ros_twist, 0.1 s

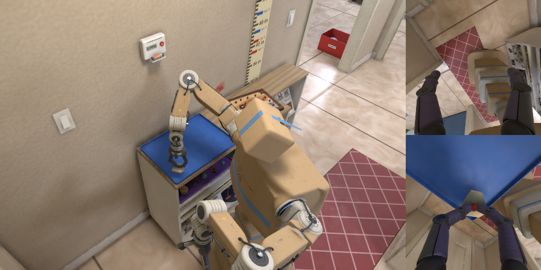R 315 -372 77, 0 0 -100, -89 45 0, 7, tips 0 -10 145, 0 13 146. L 366 161 182, 1 0 -100, 0 -100 0, 126, tips 0 75 146, 0 -74 147. Base. Camera 527 602 1286, -24 -67 -70, -95 32 1

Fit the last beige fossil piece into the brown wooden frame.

right_twist: {linear: {x: 0.014, y: 0.007, z: -0.001}, angular: {x: -0.02, y: 0.03, z: 0.00}}
right_gripper: {position: 0.000}
right_thumb: {thumb_x: 0.000, thumb_y: 0.000, thumb_z: 0.000}
right_index: {index_x: 0.000, index_y: 0.000, index_z: 0.000}
left_twist: {linear: {x: 0.015, y: 0.009, z: -0.007}, angular: {x: 0.00, y: 0.00, z: 0.00}}
left_gripper: {position: 0.126}
left_thumb: {thumb_x: 0.000, thumb_y: 0.000, thumb_z: 0.000}
left_index: {index_x: 0.000, index_y: 0.000, index_z: 0.000}
cmd_vel: {linear: {x: -0.067, y: -0.029}, angular: {z: 0.00}}
